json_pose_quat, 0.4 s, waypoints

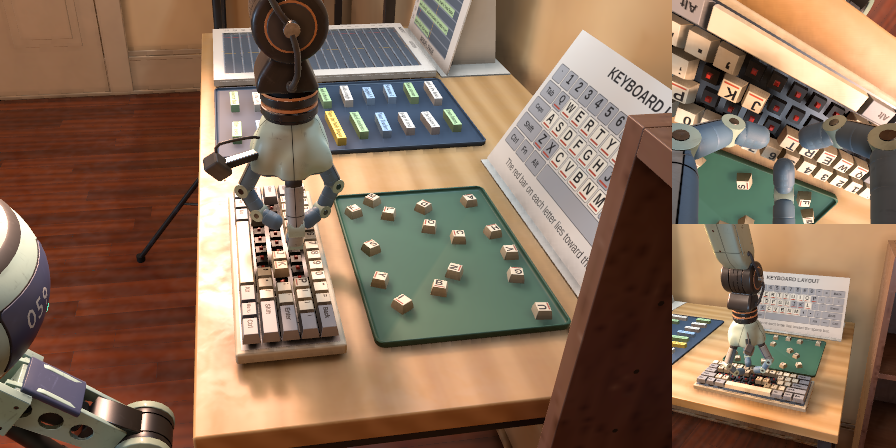R 341 18 38, 0 0 -100, -4 100 0, 27, tips 0 -21 132, 18 11 132, -18 10 132. Base. Camera 325 -637 480, 8 83 -55, 100 -9 1
{"arm": {"position": [0.341, 0.018, 0.038], "rotation": [0.000, 0.020, -1.000, -0.002], "gripper": 0.027, "thumb": [0.000, -0.021, 0.132], "index": [0.018, 0.011, 0.132], "middle": [-0.018, 0.010, 0.132]}, "base": [0.000, 0.000, 0.000]}

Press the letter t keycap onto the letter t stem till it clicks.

{"arm": {"position": [0.341, 0.022, 0.039], "rotation": [0.000, 0.016, -1.000, -0.001], "gripper": 0.016, "thumb": [0.000, -0.015, 0.132], "index": [0.014, 0.008, 0.132], "middle": [-0.014, 0.008, 0.132]}}
